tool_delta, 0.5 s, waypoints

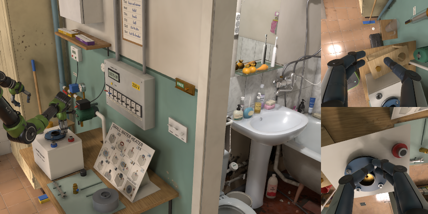R -563 971 1855, 0 100 -1, 50 -1 -86, 0, tips 0 -9 145, 12 3 145, -12 8 146. L -867 886 2090, 11 94 33, 91 -22 35, 42, tips 0 30 146, 12 -28 146, -12 -29 147. Base. Camera 1207, 0 40 92, 100 -1 0

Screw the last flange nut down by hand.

R500500498502500558511t500494501i500511502m500506501 L500500500500500500501t500500499i500500500m500500500 B500500500
